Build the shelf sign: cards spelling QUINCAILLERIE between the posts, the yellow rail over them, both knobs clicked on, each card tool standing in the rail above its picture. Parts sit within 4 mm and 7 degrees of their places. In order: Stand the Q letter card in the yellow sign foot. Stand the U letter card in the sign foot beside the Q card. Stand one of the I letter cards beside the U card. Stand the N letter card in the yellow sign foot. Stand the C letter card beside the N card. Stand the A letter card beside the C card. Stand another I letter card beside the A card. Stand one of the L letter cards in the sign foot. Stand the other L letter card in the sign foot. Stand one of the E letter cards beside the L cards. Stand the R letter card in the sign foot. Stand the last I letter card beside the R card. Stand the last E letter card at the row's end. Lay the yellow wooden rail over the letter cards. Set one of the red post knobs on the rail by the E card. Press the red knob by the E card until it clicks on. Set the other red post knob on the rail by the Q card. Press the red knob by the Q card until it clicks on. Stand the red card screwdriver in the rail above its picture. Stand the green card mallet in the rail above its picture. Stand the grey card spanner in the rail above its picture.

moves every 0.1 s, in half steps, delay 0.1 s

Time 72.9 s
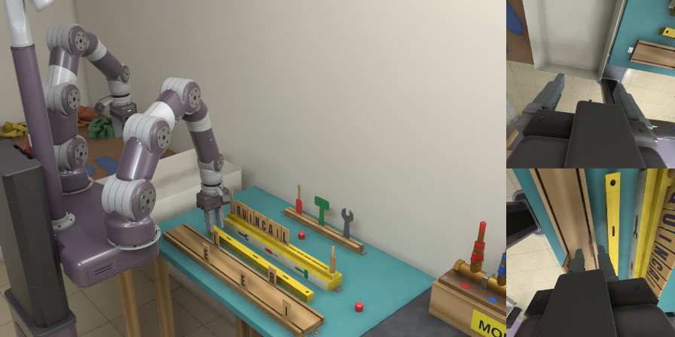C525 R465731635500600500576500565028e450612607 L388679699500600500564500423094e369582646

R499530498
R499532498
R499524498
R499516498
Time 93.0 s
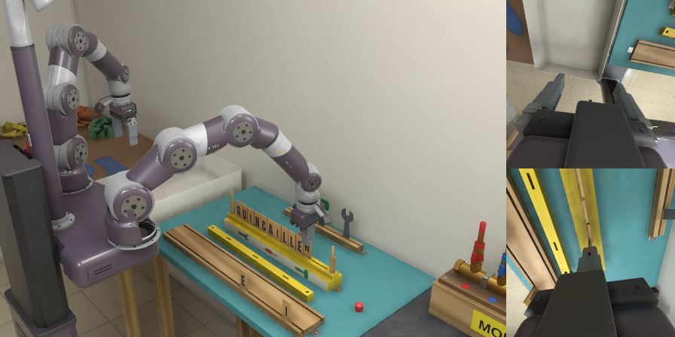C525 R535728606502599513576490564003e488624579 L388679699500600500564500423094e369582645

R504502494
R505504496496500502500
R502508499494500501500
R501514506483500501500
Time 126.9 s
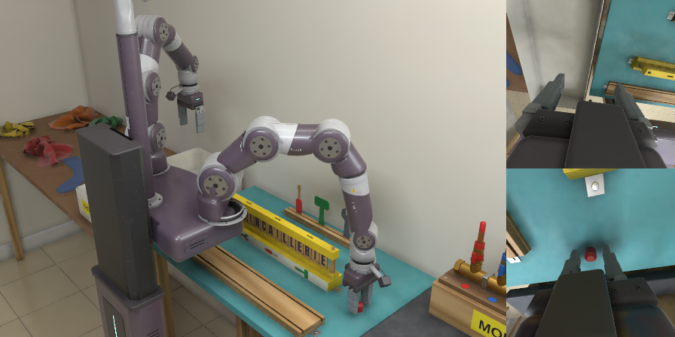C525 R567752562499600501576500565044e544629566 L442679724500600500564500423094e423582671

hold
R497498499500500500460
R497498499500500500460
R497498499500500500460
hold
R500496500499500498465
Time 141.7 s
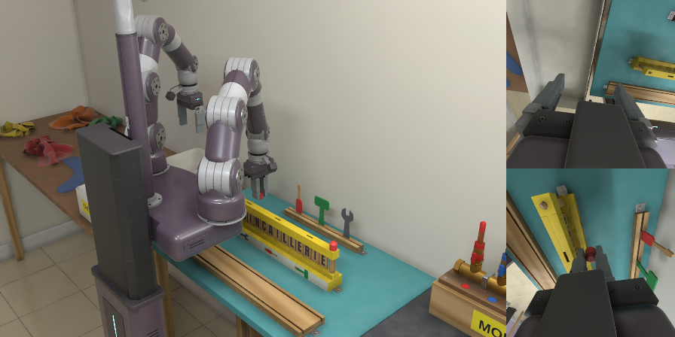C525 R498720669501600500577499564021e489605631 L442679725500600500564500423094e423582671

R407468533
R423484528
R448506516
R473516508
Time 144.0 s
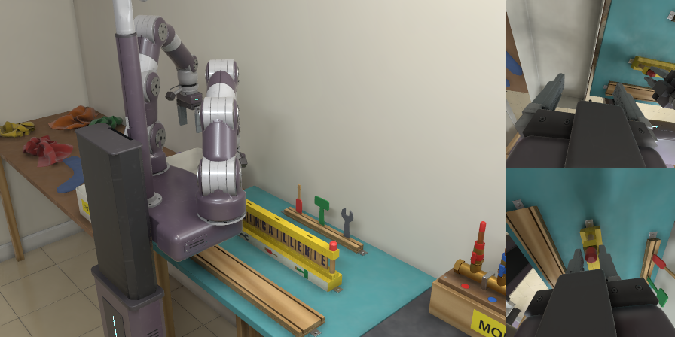C525 R477720677499600500576501565032e477607635 L442679725500600500564500423094e423582671

R498472496
R498474496
R499482498
R499490498
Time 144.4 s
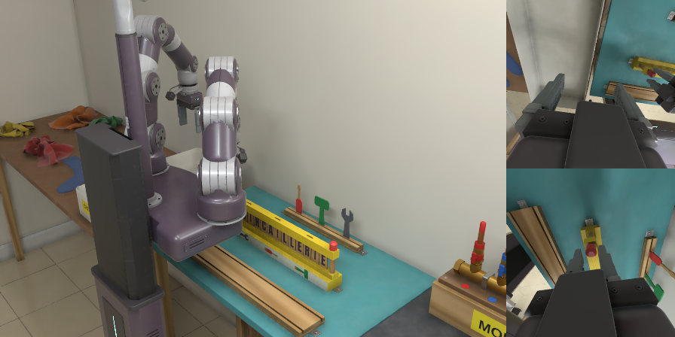C525 R477716677499600500576501565032e477604633 L442679725500600500564500423094e423582671

hold
hold
R501498497500500500468
hold
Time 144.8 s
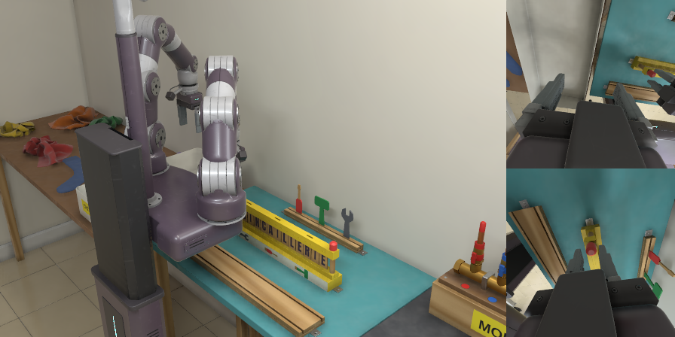C525 R477715677499600500576501565032e477604633 L442679725500600500564500423094e423582671

hold
hold
R498500496
R498506496
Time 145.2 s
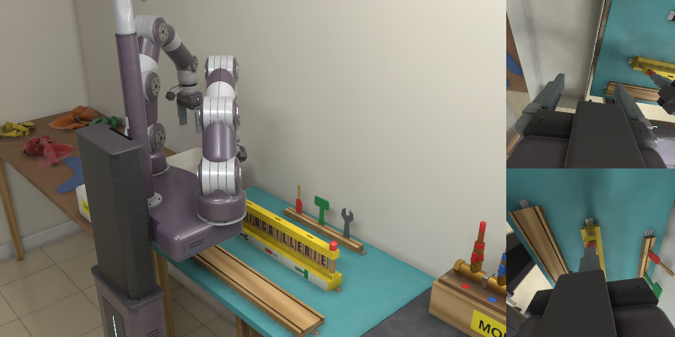C525 R477715677499600500576501565000e477604633 L442679725500600500564500423094e423582671

R499510498
R501512497
R501512497
R501518497
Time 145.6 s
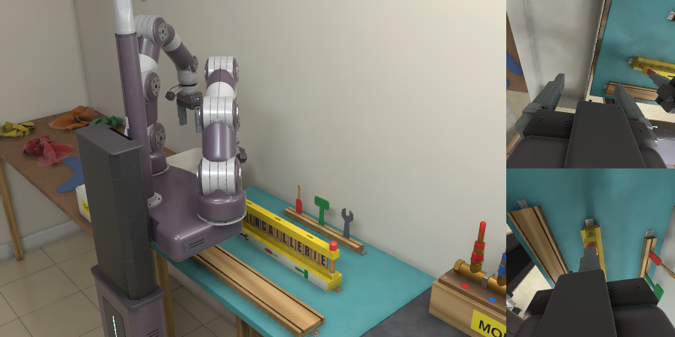C525 R477716677499600500576501565000e477605633 L442679725500600500564500423094e423582671

R501522497
hold
hold
hold
R501506497
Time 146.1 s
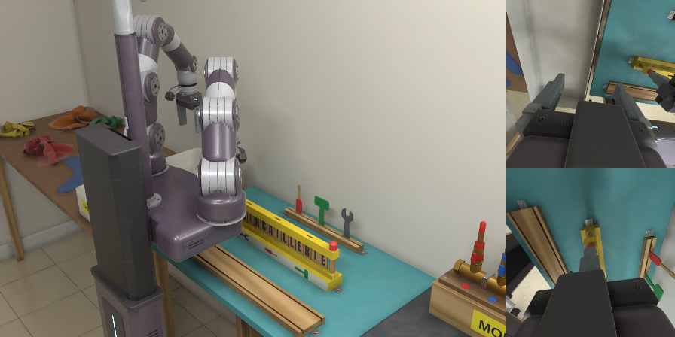C525 R477716677499600500576500565000e477605634 L442679724500600500564500423094e423582671

R501494497500500500531
R501490497
hold
hold
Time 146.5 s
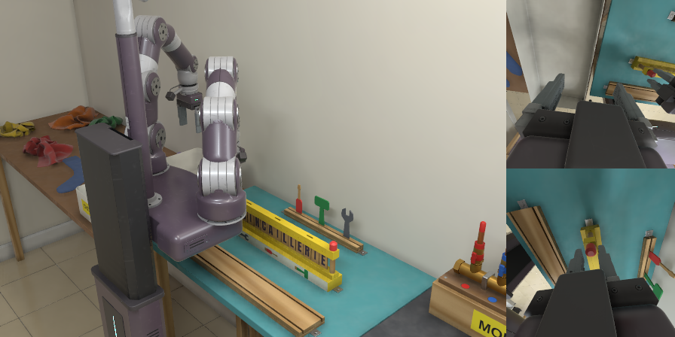C525 R477716678500600500576500565031e477605633 L442679725500600500564500423094e423582671

hold
R498508496
R499520498
R501524497
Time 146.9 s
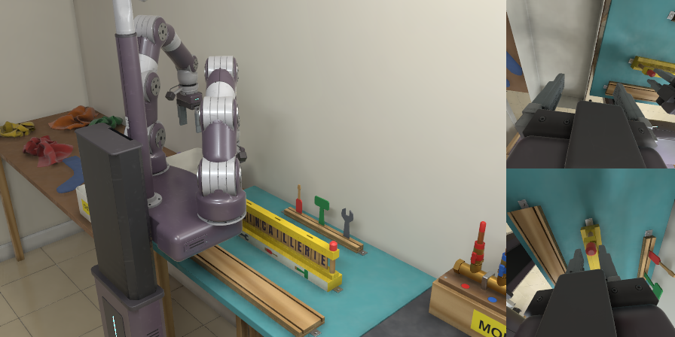C525 R477716677499600500576500565031e477605633 L442679725500600500564500423094e423582671

R501522497
R500514496
hold
hold
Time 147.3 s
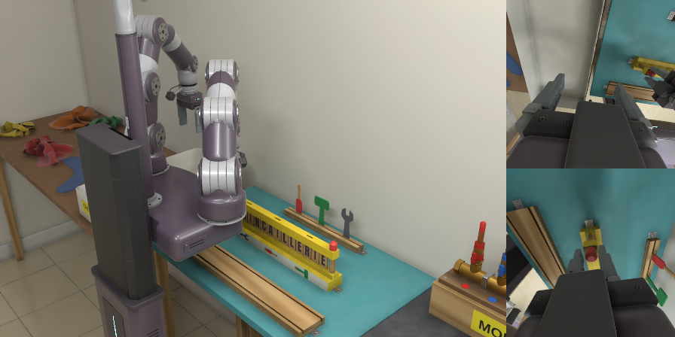C525 R477720677499600500576500565031e477607635 L442679725500600500564500423094e423582671

R499498498500500500497
R499498498500500500496
hold
R501498497501500502497
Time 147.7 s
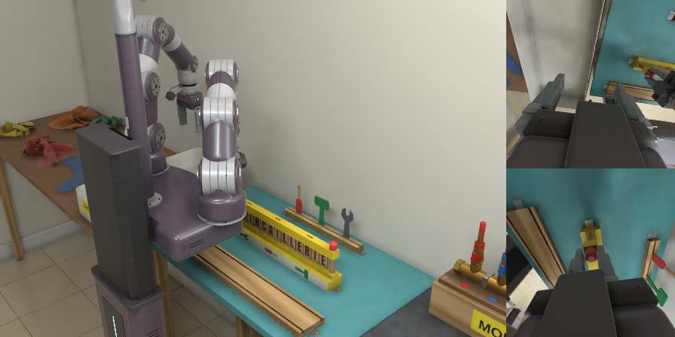C525 R477720677499600500576500565027e477607635 L442679725500600500564500423094e423582671

hold
R500498496500500500497
hold
hold
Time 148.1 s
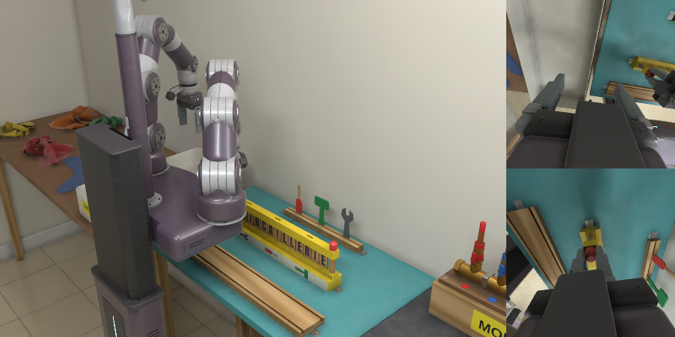C525 R477720677499600500576501564022e477607635 L442679725500600500564500423094e423582671

hold
R499494498
R499492498
R499488498
R499488498
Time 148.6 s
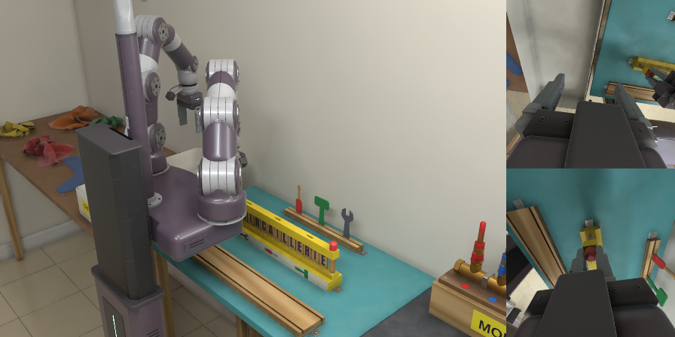C525 R477720677499600500576501565022e477607635 L442679725500600500564500423094e423582671

hold
hold
hold
R498498496500500500516
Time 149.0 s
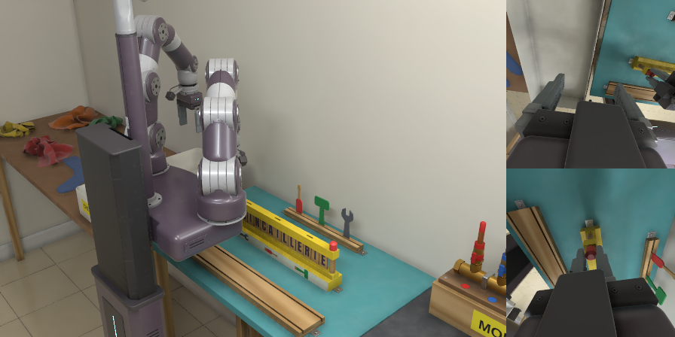C525 R477719677499600500576501565022e477606635 L442679725500600500564500423094e423582671

R501498497
hold
R501498497
R501496497
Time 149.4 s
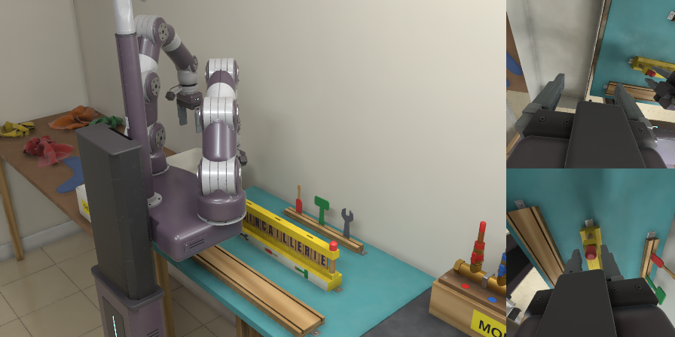C525 R477719678499600500576501565038e477606635 L442679725500600500564500423094e423582671

R503478497
R513458499
R543450503
R574456509
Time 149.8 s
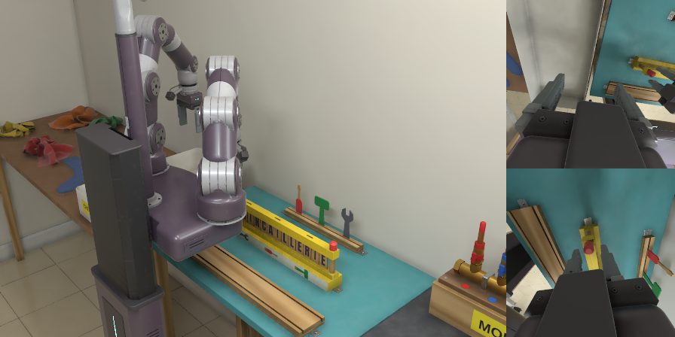C525 R479713678499600500576501565038e478604633 L442679725500600500564500423094e423582671

R598472513
R608488516501500497500
R612500516
R611504514
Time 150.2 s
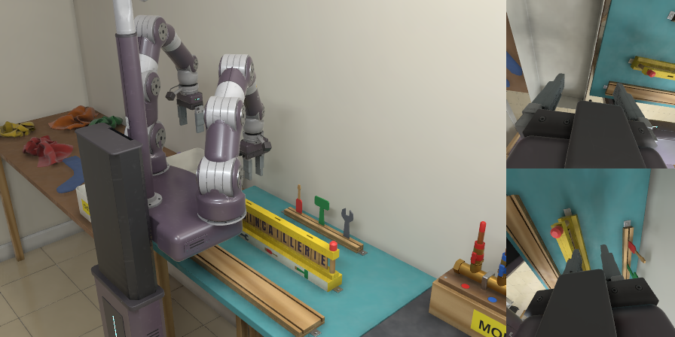C525 R499708681499600500576500565038e487603631 L442679725500600500564500423094e423582671

R609508515
R609514515
R604520513
R595526512501500497497
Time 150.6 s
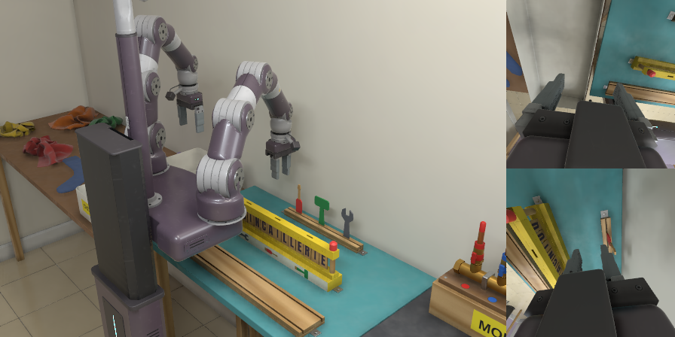C525 R522711685499600500576501565038e499609634 L442679725500600500564500423094e423582671

R569528507
R541524504
R518518501
R506512499
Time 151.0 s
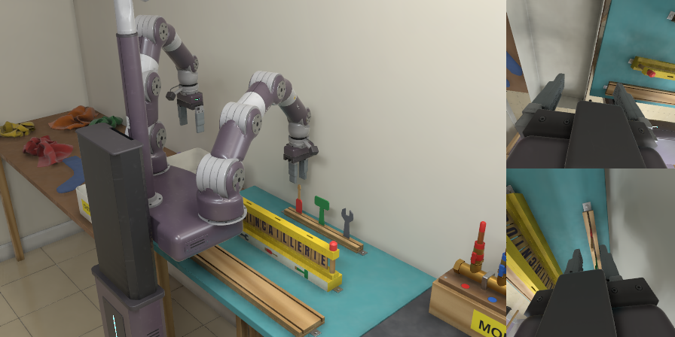C525 R534716687499600500576500565035e508617637 L442679725500600500564500423094e423582671

hold
hold
hold
hold
R498498496
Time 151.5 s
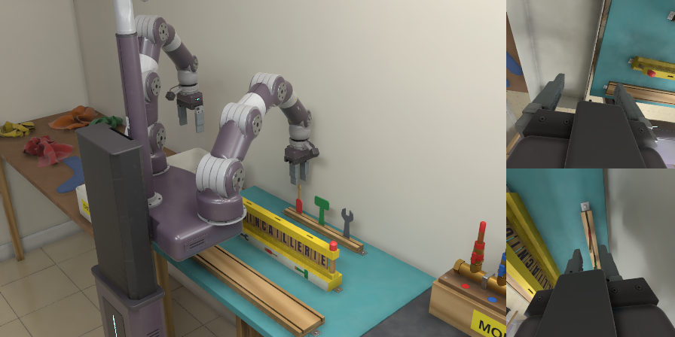C525 R535717687500600500576500565035e508619637 L442679725500600500564500423094e423582671

hold
hold
hold
R499518498
R499542498
